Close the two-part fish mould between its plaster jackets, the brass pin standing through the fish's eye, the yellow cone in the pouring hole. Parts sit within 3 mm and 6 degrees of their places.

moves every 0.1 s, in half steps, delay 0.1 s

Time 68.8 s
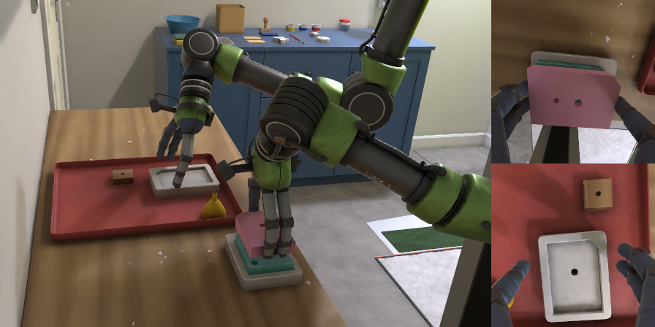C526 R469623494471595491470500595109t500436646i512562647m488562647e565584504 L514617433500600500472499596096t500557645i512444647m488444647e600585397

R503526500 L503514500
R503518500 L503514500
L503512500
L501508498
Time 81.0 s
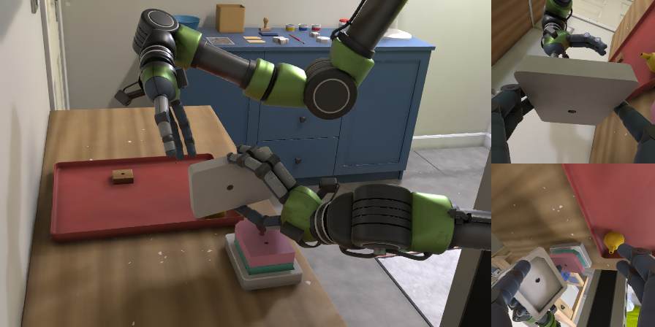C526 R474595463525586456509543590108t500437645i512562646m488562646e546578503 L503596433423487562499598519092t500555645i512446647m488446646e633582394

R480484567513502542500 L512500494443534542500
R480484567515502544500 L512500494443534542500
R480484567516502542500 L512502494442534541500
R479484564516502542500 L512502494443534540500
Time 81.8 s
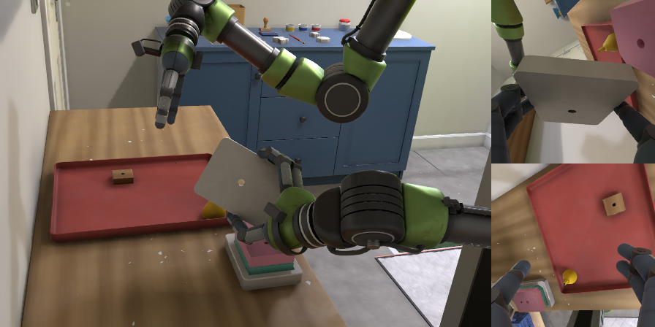C526 R465591487476593473493526596108t500437645i512562646m488562646e554581507 L508598432459513590448578465092t500555645i512446646m488446646e626584396

R479486564524500538500 L512508497438536533500
R479484564524500538500 L512510497439536532500
R479486564525500536500 L512510497438538529500
R478486566526500535500 L514512498438538529500
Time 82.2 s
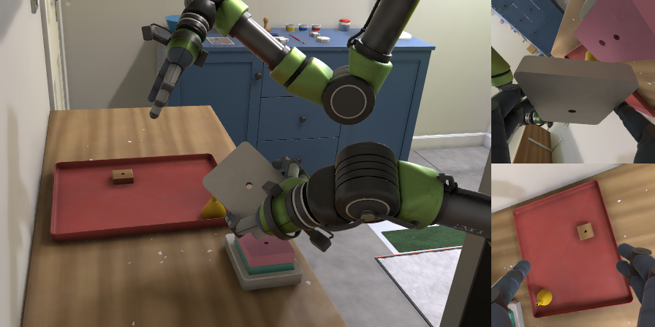C526 R460588499455588486489510599108t500437645i512562646m488562646e558582508 L510601431473541587426549454092t500555645i512446646m488446646e623584395

R478486566528500533500 L516512499437538528500
R478486563528500533500 L516516499438536526500
R481488558526500529500 L513518500440536523500
R483490552525500526500 L513522500444532521500
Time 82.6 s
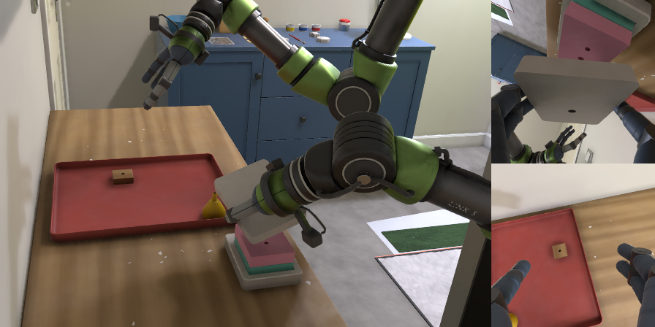C526 R456586511438578499488492599108t500437645i512562646m488562646e561583508 L513604430483569571410519460092t500555645i512446646m488446646e621585394

R486490545522500521500 L510526500454526515500
R488492536517500518500 L510530500467518510500
R494494525512500514500 L506528499481512506500
R495496516508500509500 L504524498
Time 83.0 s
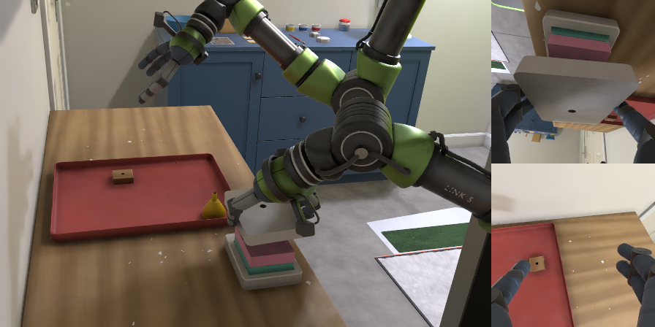C526 R452584519428569508490478597108t500437645i512562646m488562646e563583508 L514610430486584553404501472092t500555645i512446646m488446646e622585392

R498496509506500505500 L503514500
hold
hold
hold
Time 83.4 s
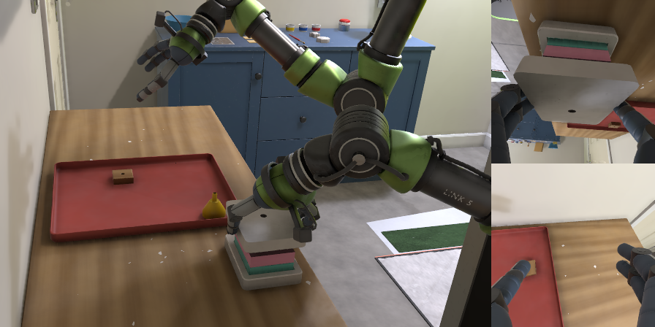C526 R452584521426567510490474596108t500437645i512562646m488562646e563583508 L514612430486585551404500473092t500555645i512446646m488446646e622585392

hold
hold
R504498498
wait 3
L503500500
L503504500502500501500
L504510498
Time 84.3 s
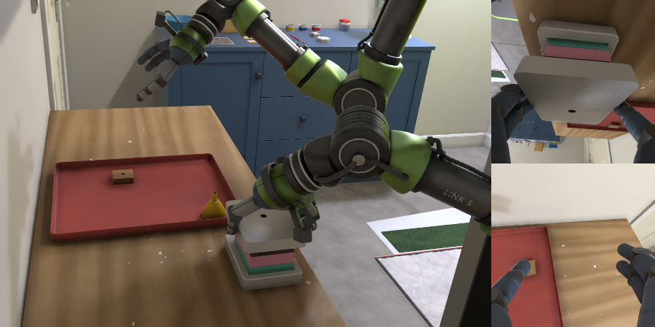C526 R452584521426567510490475596108t500437645i512562646m488562646e563583508 L514613430486585551404500473092t500555645i512446646m488446646e622585392

L504514498503500502500
L502516497
L503516500
L503514500
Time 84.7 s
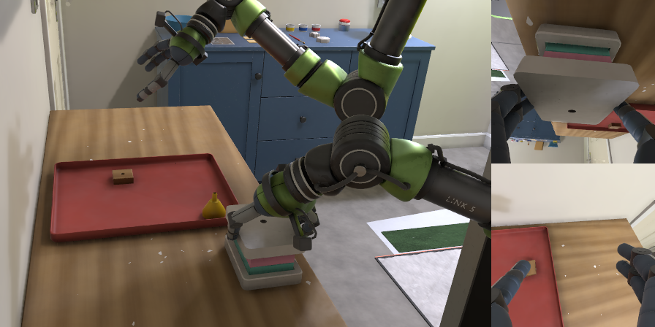C526 R452584521426567510490475596108t500437645i512562646m488562646e563583508 L514616430485584552404500473092t500555645i512446646m488446646e624584392

L503512500
L503510500
L501506498
hold
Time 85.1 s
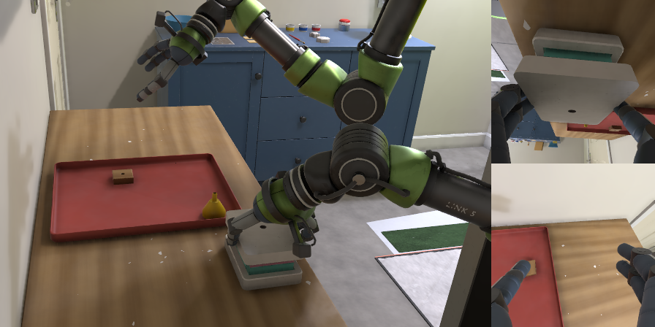C526 R452584521426567510490475596108t500437645i512562646m488562646e563583508 L514618430485584552404500473092t500555645i512446646m488446646e624584392

hold
L503500500
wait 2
R510502490500498500500t500509500i500490500m500491500 Lt500487501i500510501m500510501
R522508481502494501500t500512500i500487500m500487500 L502500501500500500500t500499500i500500501m500500501
R539516464504488501500t500512500i500487500m500487500 Lt500502500i500499500m500499500
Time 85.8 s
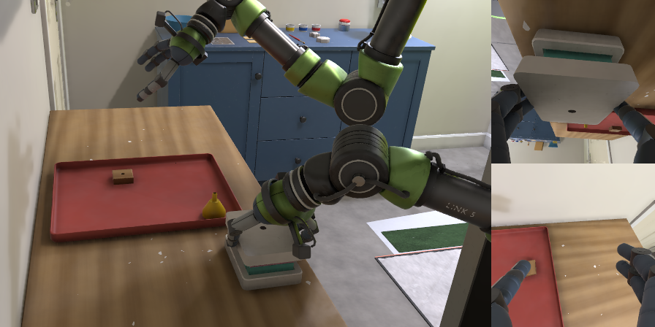C526 R452584520426567510490475596099t500441645i512557646m488558646e565584508 L514618430486584552404500473093t500555645i512445647m488445647e624584392

R553522450507484500500t500512500i500487500m500487500 L503498500t500503500i500498500m500498500
R569528434510480500500t500512500i500487500m500487500 L503492500t500504500i500497500m500497500
R579534424512476501500t500512500i500487500m500487500 L501486498t500506500i500494500m500494500
R584538421512472501500t500512500i500488500m500488500 L501474498i500495500m500495500
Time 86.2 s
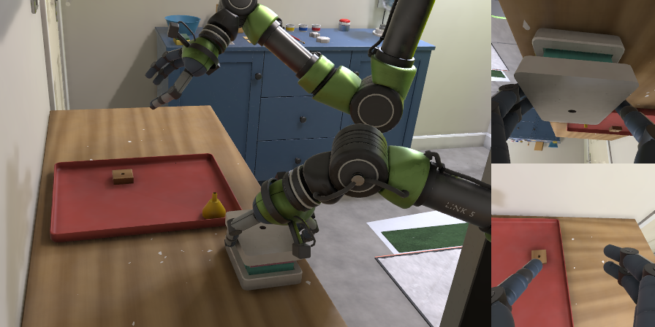C526 R462589511425566506481470593068t500456645i512541646m488541646e577585503 L514617430486584552404500473100t500559645i512442647m488442647e624584392

R586538419512472501500t500512500i500488500m500488500 L501466498t500503500i500497500
R586538419510472500500t500512500i500488500m500488500 L503466500m500499500
R583538420510472500500t500512500i500489500m500488500 L503472500
R573534430510476500500t500512500i500489500m500488500 L503482500
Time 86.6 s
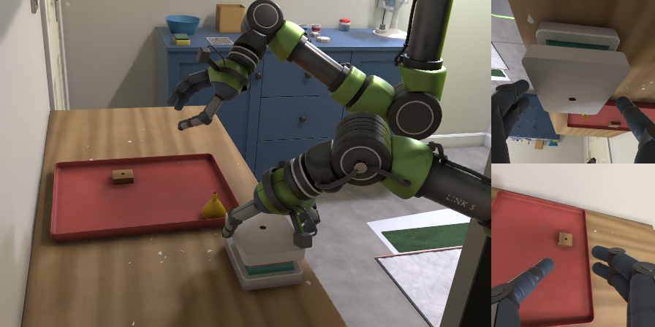C526 R477596496424565498466463586040t500470646i512527646m488528646e594585500 L514612430485584552404500473108t500563645i512438647m488438647e623584392

R563528440509478502500t500503499i500499500m500498500
R557524448507482500500t500509497i500493498m500493498 L502496501
R554522451507482500500t500502500i500498500m500499500 L502498501
R554524451506482499500t500508498i500494499m500494499
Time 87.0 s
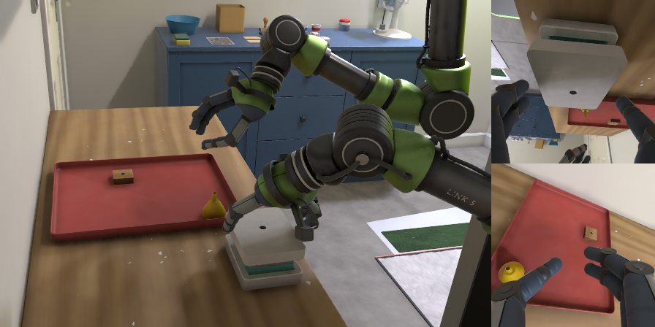C526 R488601485425565492455458579023t500480644i512520646m488519646e605583501 L514611430486584552404500473108t500563645i512438647m488438647e622585392

R553524450507482500500t500513495i500490497m500490497
R552524451507484500500t500499501i500501501m500501501
R549524452507484500500t500504499i500496499m500496499
R540524457506486499500t500493503i500504502m500504502
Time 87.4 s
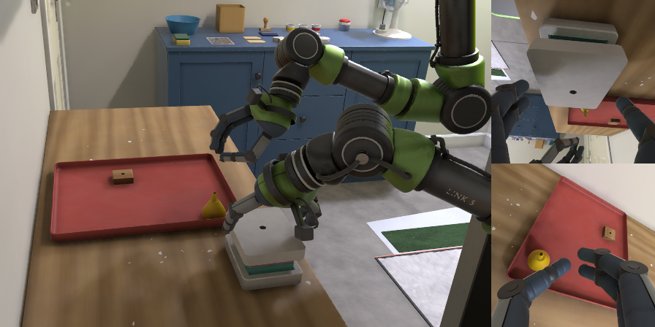C526 R497605476426566487447455572011t500487643i512515645m488515645e613580505 L515611430486584552404500473108t500563645i512438647m488438647e622585392

R530524460504486501500t500502500i500498500m500497500
R520524467503490500500t500495502i500502501m500503501
R512522474503492500500m500502501
R503520482i500502501
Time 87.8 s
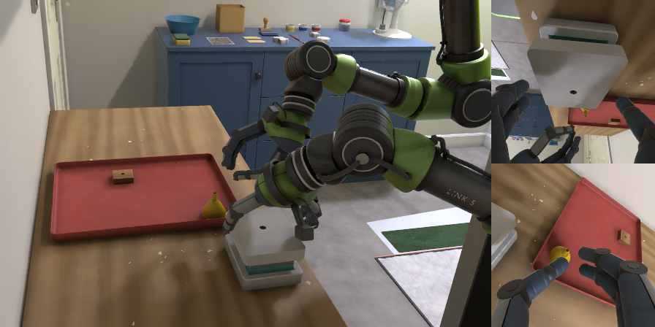C526 R502610470427566483442453567014t500484644i512515646m488515646e615580509 L515611430485584552404500473108t500563645i512438647m488438647e622585392

R497516488500496500500
R493512492
R492508497
hold
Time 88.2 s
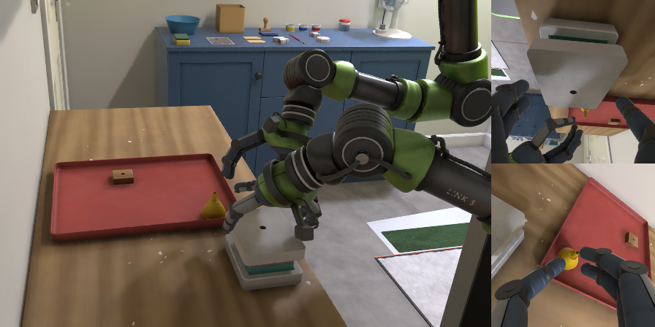C526 R501613467427566482441453565018t500482645i512517646m488517647e614580509 L515611430485584552404500473108t500563645i512438647m488438647e622585392

hold
hold
R496504499
R489510502
R477518500502500501500
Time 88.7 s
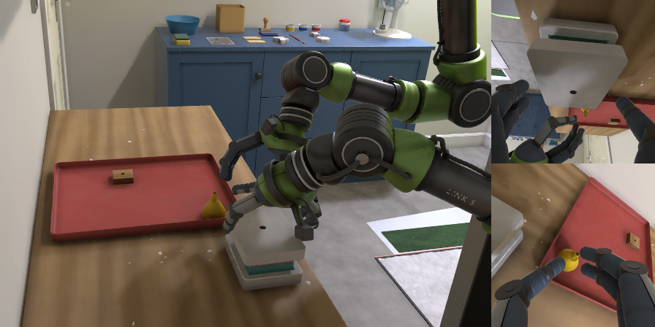C526 R500613467427566482441453565018t500482645i512517646m488517647e613580509 L515611430485584552404500473108t500563645i512438647m488438647e622585392

R471524498
R470526497
R475524496
R482518497
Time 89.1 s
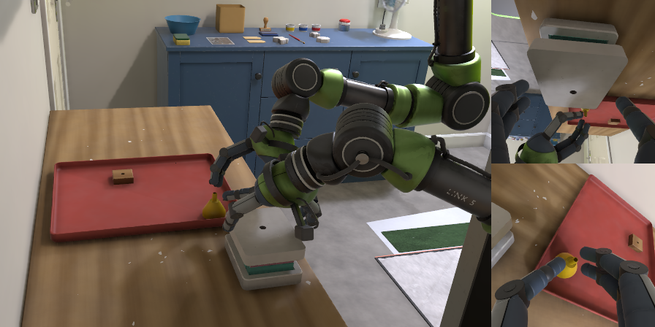C526 R495618467427566482441452565018t500482645i512517646m488517647e608582507 L514611430486584552404500473108t500563645i512438647m488438647e622585392

R490510497
R496506499
hold
hold
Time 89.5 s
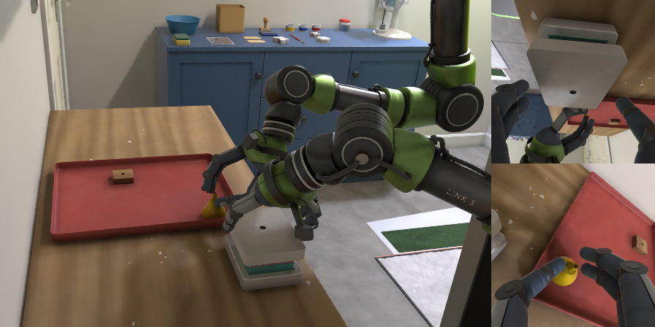C526 R493620467427566482441452565018t500482645i512517646m488517647e607582507 L515611430486584552404500473108t500563645i512438647m488438647e622585392

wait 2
Rt500503500i500496500m500496500
Rt500504500i500495500m500495500
Rm500495500
Rt500504500i500495500m500495500
Rt500504500i500495500m500495500
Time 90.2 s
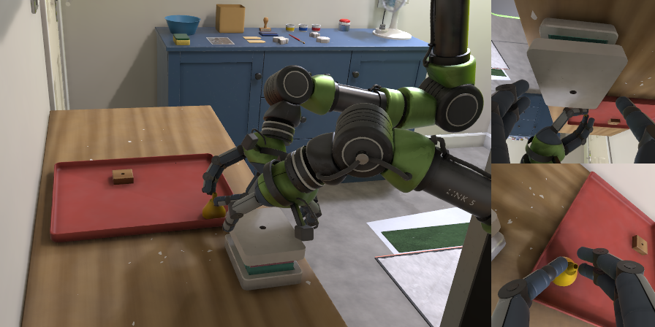C526 R493620467427566482441452565010t500485645i512513646m488512647e607582507 L515611430486584552404500473108t500563645i512438647m488438647e622585392

Rt500504500i500495500m500495500
Rt500504501i500495500m500495500
Rt500499500i500495500m500500499
Rt500502499i500499499m500497498
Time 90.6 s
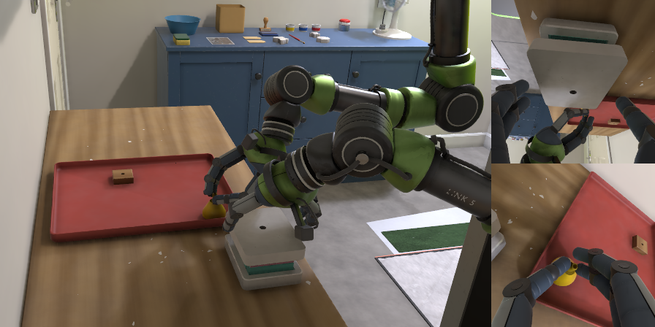C526 R493620467427566482441452565002t500489646i512507647m488509648e607582507 L515611430486584552404500473108t500563645i512438647m488438647e622585392

Rt500505497i500498498m500494497
R500498500t500508496i500497497m500493497
R500494500
R501490498m500493497
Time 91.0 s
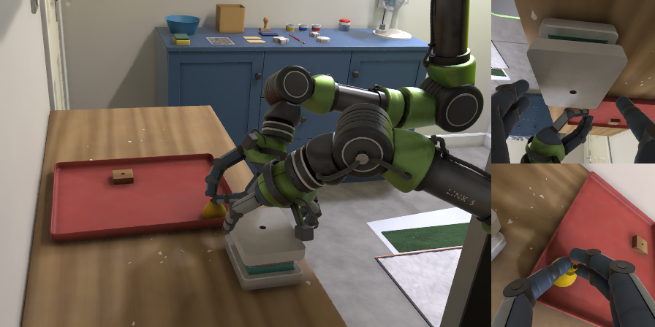C526 R493620467427566482441452565000t500490644i512504644m488508646e607582507 L515611430486584552404500473108t500563645i512438647m488438647e622585392

R503478500t500506498
R503466500i500499500m500492497
R502452501
R502446501
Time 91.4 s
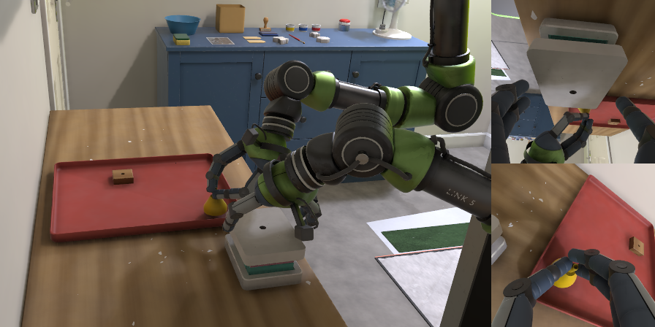C526 R493616467427566482441452565000t500490644i512503644m488508646e606582507 L515611430486584552404500473108t500563645i512438647m488438647e622585392

R502452501
R503462500
hold
R503490500
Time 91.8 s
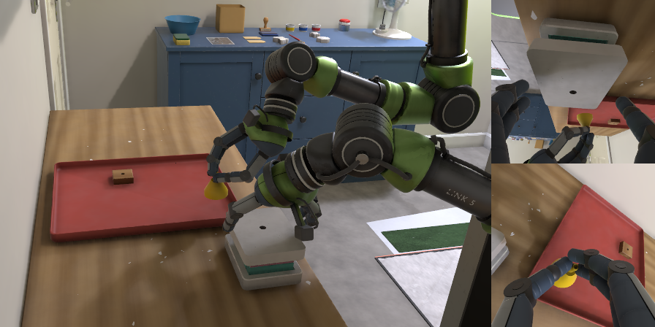C526 R493608467427566482441452565000t500490644i512502644m488509646e605583507 L514611430486584552404500473108t500563645i512438647m488438647e622585392

hold
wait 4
R500500500
hold
hold
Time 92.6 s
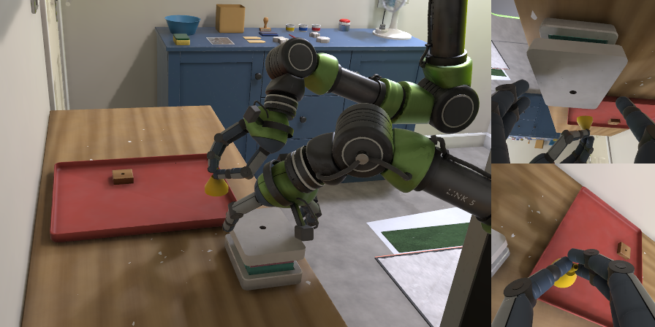C526 R493607467427566482441452565000t500490644i512502644m488509646e604583507 L515611430486584552404500473108t500563645i512438647m488438647e622585392

hold
R501496498495502494500 L502496501t500495500i500504500m500504500
R502494497491502486500 L502494501t500487500i500511500m500512500
R500492493482506474500 L501488498502500501500t500487500i500511500
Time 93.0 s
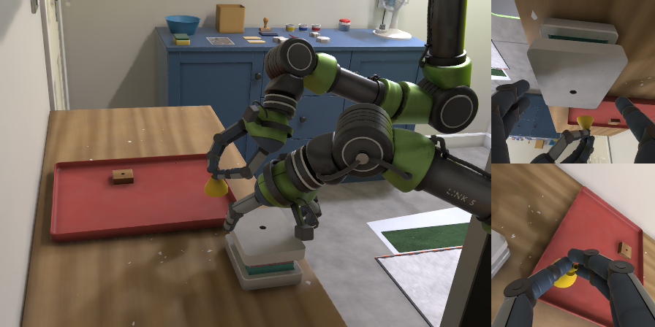C526 R493607466429568481440456566000t500490644i512502644m488509646e603583506 L515610430486584552404500473099t500558645i512442647m488442647e622585392

R498492489474508465500 L501484498503498502500t500487500i500511500m500511500
R499490484464512455500 L500476497508496506500t500487500i500511500m500512500
R500488483458512446500 L500470497510494510500t500487500i500512500m500512500
R499486482455514444500 L498464496513492512500t500494500i500512500m500512500
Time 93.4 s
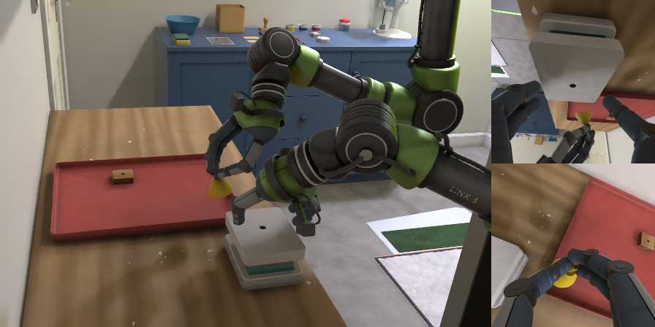C526 R493606464447579471437486576000t500490644i512502644m488509646e593585503 L514607430482581555404498472068t500542645i512456647m488457647e624584392

R499486482456514442500 L498458496516490515500t500495500i500505500m500505500
R499486482455514444500 L496452495520488520500t500497500i500505500m500505500
R500488483455512444500 L496450495522486521500t500496500i500502500m500502500
R502488481453512442500 L496448495525486524500t500490499i500508499m500508499
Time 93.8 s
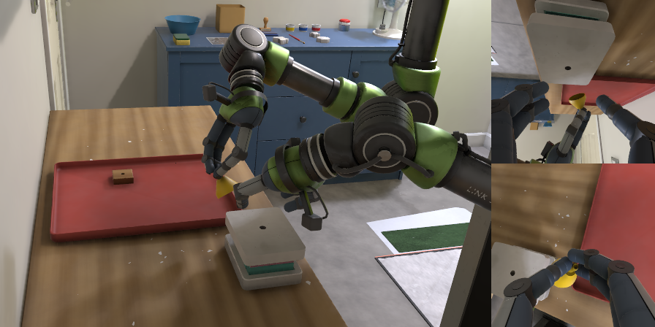C526 R493604460472583451446528579000t500490644i512502644m488509646e582585502 L513599429470572562407492464056t500537645i512463647m488464647e629583392

R502490481453514442500 L494450498525486524500t500497500i500502500m500502500
R499490482456514442500 L492458501525486524500t500501500
R499490482456514442500 L490466503522486521500m500498500
R500490480455514444500 L490474507520488517500
